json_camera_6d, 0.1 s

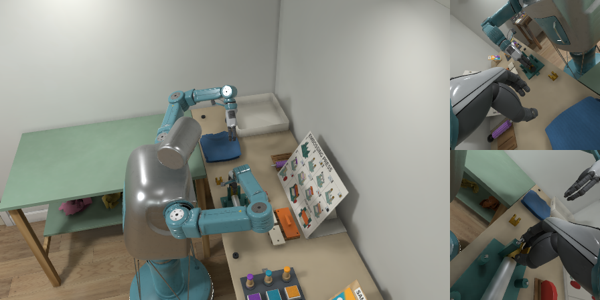R 41 184 1849, 0 77 64, -17 -63 75, 16, tips 15 30 124, 24 60 125, 6 61 125. L 30 -74 1978, 3 76 65, -18 -64 75, 41, tips 15 -19 124, 24 -75 125, 6 -75 125. Base. Camera 1423, -3 -76 -65
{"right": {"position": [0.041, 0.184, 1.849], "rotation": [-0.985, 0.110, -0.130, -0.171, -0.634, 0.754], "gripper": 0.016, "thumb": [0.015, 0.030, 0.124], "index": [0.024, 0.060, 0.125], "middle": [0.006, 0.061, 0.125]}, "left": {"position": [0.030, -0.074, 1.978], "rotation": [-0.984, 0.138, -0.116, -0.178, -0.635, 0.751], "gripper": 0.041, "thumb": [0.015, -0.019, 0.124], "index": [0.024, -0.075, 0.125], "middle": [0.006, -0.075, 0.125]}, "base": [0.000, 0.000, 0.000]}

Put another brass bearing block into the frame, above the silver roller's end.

{"right": {"position": [0.042, 0.184, 1.849], "rotation": [-0.985, 0.111, -0.130, -0.171, -0.634, 0.754], "gripper": 0.013, "thumb": [0.015, 0.031, 0.124], "index": [0.024, 0.063, 0.125], "middle": [0.006, 0.063, 0.125]}, "left": {"position": [0.031, -0.074, 1.978], "rotation": [-0.984, 0.138, -0.116, -0.178, -0.635, 0.751], "gripper": 0.040, "thumb": [0.015, -0.019, 0.124], "index": [0.024, -0.075, 0.125], "middle": [0.006, -0.075, 0.125]}, "base": [0.000, 0.000, 0.000]}
